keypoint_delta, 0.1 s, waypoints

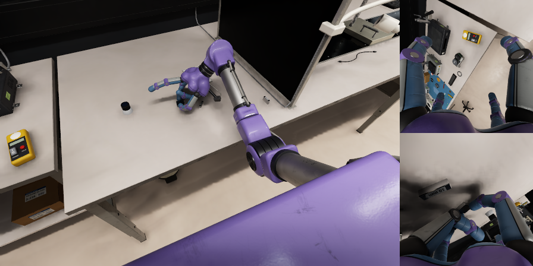R -91 594 613, -61 78 -14, -77 -62 -16, 84, tips 0 35 122, 22 0 164, 0 138 162, -21 1 163. L -557 240 188, -38 82 42, 92 34 19, 195, tips 0 110 179, 110 0 179, 0 -110 179, -110 0 179. Camera 601, 0 80 60, 100 0 0

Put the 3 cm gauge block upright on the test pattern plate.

R487500525504503503497498503t500500500i493499496m500501499r507500496 L500500501500500499500500500
